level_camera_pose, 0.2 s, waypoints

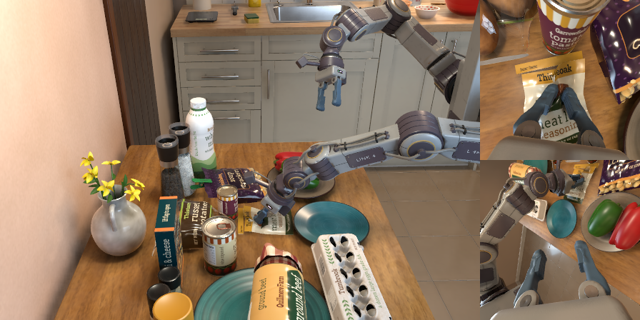R 224 469 1100, -11 74 -66, -53 52 67, 45. L 41 708 932, -45 86 23, 46 0 89, 7. Base. Camera 725, -1 50 87, 100 2 0
R556617525489574434447552567045 L510677483455586523546500589007 B500500500

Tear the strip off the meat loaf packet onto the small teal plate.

L511676483455586524547499589008
